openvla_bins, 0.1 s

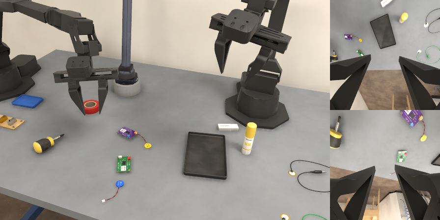R -186 1 714, 5 96 27, 99 -7 9, 36. L 147 -77 592, -17 80 57, 85 41 -34, 52. Camera 1392, 1 -83 -56

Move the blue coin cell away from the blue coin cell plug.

133 139 124 118 123 121 139 124 131 130 129 136 140 202
